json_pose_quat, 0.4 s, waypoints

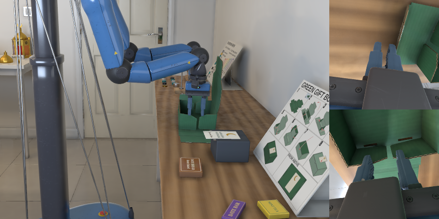R 476 -129 878, -2 0 -100, 99 -14 -1, 41. L 532 223 867, 1 -20 -98, -14 -97 19, 12. Base. Camera 170 -1616 1304, 11 96 -27, 99 -11 2
{"right": {"position": [0.476, -0.129, 0.878], "rotation": [0.003, -0.753, -0.657, 0.007], "gripper": 0.041}, "left": {"position": [0.532, 0.223, 0.867], "rotation": [0.098, 0.993, -0.069, 0.014], "gripper": 0.012}, "base": [0.000, 0.000, 0.000]}

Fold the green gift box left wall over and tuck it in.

{"right": {"position": [0.478, -0.129, 0.865], "rotation": [0.000, -0.756, -0.655, -0.001], "gripper": 0.040}, "left": {"position": [0.526, 0.186, 0.883], "rotation": [0.209, 0.974, -0.054, 0.067], "gripper": 0.066}}
